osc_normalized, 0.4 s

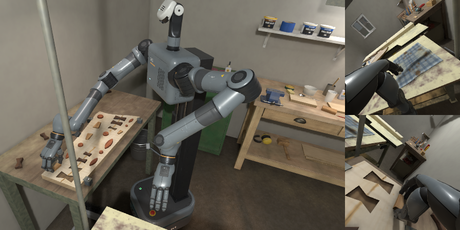R 671 38 885, 1 2 -100, 77 64 3, 39, tips 16 17 123, 26 75 125, 6 70 125, -14 43 56. L 323 456 984, 1 0 -100, -60 -80 0, 96, tips 17 13 122, 29 -106 123, 6 -107 125, -18 -107 121. Base. Camera 610 933 1725, -46 -71 -54, -87 48 11

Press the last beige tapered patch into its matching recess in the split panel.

[-0.021, -0.025, 0.077, 0.000, 0.000, 0.000, -0.04, 0.006, -0.016, 0.000, 0.001, 0.030, 0.000, 0.000, 0.052, 0.000, -0.001, -0.007, 0.031, 0.000, 0.000, 0.000, 0.000, 0.000, 0.000, -1.00, 0.000, 0.000, 0.000, 0.000, 0.000, 0.000, 0.000, 0.000, 0.000, 0.000, 0.000, 0.000, 0.000, 0.000, 0.000]
